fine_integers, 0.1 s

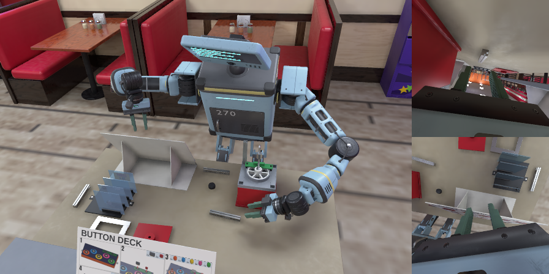R 374 -374 346, 16 7 -99, 42 -91 0, 35. L 496 126 70, -7 -86 -50, 100 -8 0, 42. Base. Camera 1360 214 1074, -78 -23 -58, -25 97 -5
37391,-37439,34615,-30246,-6601,-2595,3548,49583,12610,7009,16534,15302,-9609,4175,0,0,0

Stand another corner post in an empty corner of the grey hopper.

37361,-37430,34593,-30240,-6599,-2601,3548,50097,11636,4612,16500,15342,-9543,4175,2,-1,0
